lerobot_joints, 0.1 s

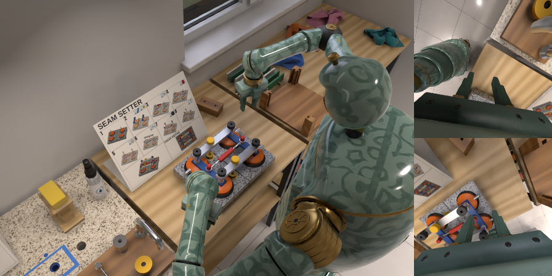R joints 99 61 -97 119 122 -103 125, 409 -272 221, 0 1 -100, -57 -82 0, 40. L joints 49 48 -57 130 112 -132 -151, 345 200 141, 0 0 -100, 100 2 0, 41. Torso joints 366. Base. Camera 114 613 1123, 30 -57 -77, -87 -49 2
{"right_j1.pos": 98.8, "right_j2.pos": 61.2, "right_j3.pos": -96.8, "right_j4.pos": 119.2, "right_j5.pos": 121.7, "right_j6.pos": -103.1, "right_j7.pos": 124.7, "right_grip.pos": 36, "left_j1.pos": 48.8, "left_j2.pos": 47.5, "left_j3.pos": -57.3, "left_j4.pos": 130.0, "left_j5.pos": 111.9, "left_j6.pos": -132.3, "left_j7.pos": -150.6, "left_grip.pos": 37, "t1.pos": 365.8, "forward.pos": 0.0, "left.pos": 0.0, "turn_left.pos": 0.0}

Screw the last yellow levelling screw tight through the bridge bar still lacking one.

{"done": true}
